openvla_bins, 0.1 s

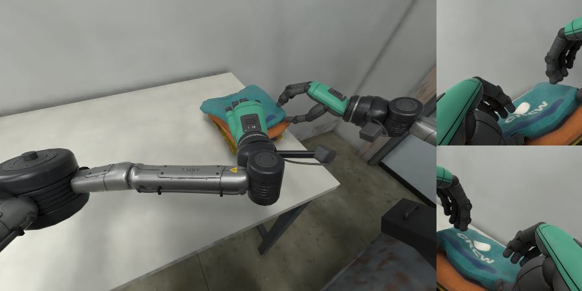R 182 -93 498, -58 24 78, -47 -88 -9, 32, tips 15 23 124, 21 70 125, 4 70 125, -12 70 121, -27 73 110. L 79 -56 464, 7 1 100, 15 99 -2, 31, tips 15 -24 124, 21 -70 125, 4 -70 126, -13 -71 122, -27 -72 110. Base. Head -4 36. Camera 422, 1 -67 -74

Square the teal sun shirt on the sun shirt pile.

129 129 125 128 128 128 84 128 128 128 128 128 128 128 128 128 128 128 128 128 128 128 129 127 125 128 128 128 83 128 128 128 128 128 128 128 128 128 128 128 128 128 128 128 128 128 128 128 128
